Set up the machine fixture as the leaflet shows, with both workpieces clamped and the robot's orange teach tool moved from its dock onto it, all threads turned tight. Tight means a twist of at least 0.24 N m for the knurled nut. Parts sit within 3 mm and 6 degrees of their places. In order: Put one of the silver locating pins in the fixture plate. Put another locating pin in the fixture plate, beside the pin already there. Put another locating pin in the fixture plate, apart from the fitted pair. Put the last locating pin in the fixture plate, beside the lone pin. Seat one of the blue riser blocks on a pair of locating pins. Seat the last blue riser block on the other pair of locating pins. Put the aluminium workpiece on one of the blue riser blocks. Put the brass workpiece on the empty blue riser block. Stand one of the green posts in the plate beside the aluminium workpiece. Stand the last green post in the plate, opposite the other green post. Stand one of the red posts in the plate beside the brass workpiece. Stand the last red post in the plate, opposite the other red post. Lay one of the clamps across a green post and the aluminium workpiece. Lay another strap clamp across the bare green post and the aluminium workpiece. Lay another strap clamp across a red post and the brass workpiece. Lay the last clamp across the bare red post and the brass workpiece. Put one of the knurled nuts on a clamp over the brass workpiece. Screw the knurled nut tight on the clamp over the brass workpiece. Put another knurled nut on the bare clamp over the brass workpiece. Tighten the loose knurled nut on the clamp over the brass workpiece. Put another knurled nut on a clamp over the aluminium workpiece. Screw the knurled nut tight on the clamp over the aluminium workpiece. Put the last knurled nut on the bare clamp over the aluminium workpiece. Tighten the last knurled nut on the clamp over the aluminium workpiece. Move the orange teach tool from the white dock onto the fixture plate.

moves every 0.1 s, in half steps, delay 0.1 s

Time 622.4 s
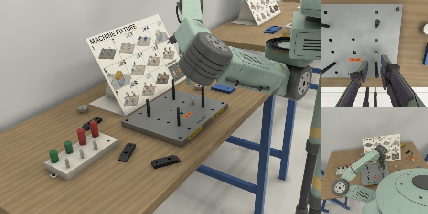C528 R521612519500600500560500580026e525568428

R426502440
R418510432
R415514429
R415514429e532506467
R414514427e532498472
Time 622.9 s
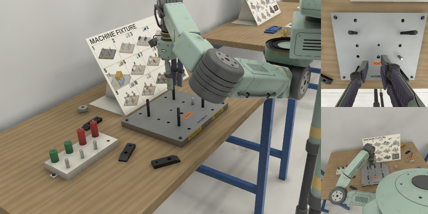C528 R504613504500600501560499580026e528575420

R417512427
R414512427
R411514427e512504489
R415514429e513484496
R415512429
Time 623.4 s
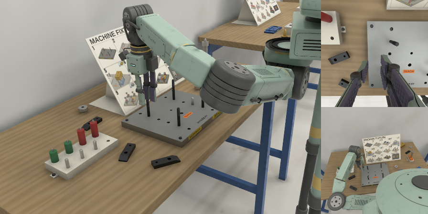C528 R482616486501600501560499580026e533577415

R414512427
R412514429
R415514432
R422514436
R435516446
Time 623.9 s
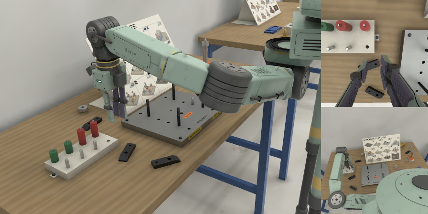C528 R460620467501600501560499580026e531578416

R450520459
R462520472
R476516484
R487508493
hold
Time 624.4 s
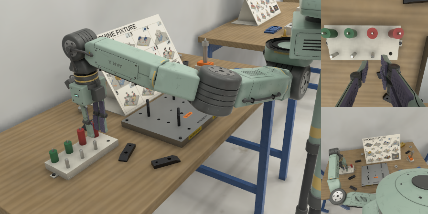C528 R448624457501600501560499580026e528581418

hold
R500500500
hold
R500504500
R500510500
R500520500
